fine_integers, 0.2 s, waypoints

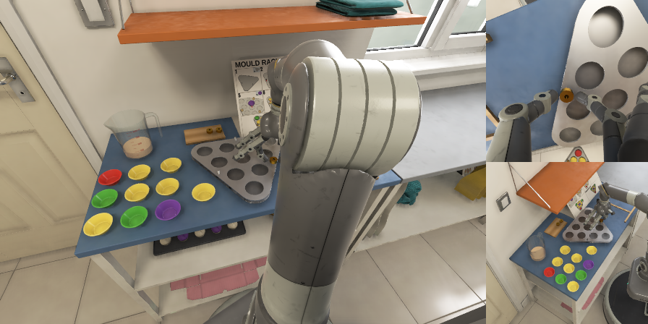R 441 -267 809, 2 2 -100, 60 80 2, 33, tips 0 -29 176, 30 125 157, 0 27 178, -30 125 157. Base. Head -31 42. Camera 11 113 1300, 63 -38 -67, -52 -86 0
44147,-26741,80924,9880,29704,318,3273,0,-2921,17589,3034,12460,15702,0,2682,17832,-3035,12469,15694,0,0,0,-5420,7369

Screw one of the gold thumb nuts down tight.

44173,-26729,80925,3622,31138,337,3294,0,-2899,17581,3034,12430,15783,0,2656,17826,-3034,12495,15673,-4,-1,0,-5402,7369
